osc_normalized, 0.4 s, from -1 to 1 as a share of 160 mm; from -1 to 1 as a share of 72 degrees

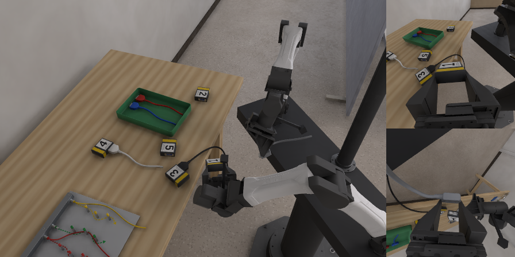R 240 -110 155, 55 21 -81, 41 77 48, 39. L 418 -120 152, -25 -85 -47, -95 30 -3, 60. Camera 724 499 1096, -24 -64 -73, -92 39 -4

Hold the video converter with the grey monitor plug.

[0.378, -0.436, -0.009, -0.151, -0.023, -0.130, 0.23, -0.061, -0.122, -0.027, 0.002, -0.095, -0.033, -0.32]
